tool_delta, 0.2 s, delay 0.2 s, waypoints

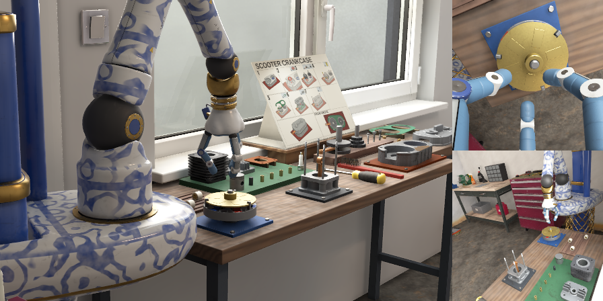R 5 433 1719, 5 99 9, 100 -4 -2, 42, tips 0 -29 147, 25 14 147, -26 15 146. Base. Camera 567, 0 22 98, 100 -1 0

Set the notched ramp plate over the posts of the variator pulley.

R484492462489519500507t500496500i504502500m497502500 B500500500
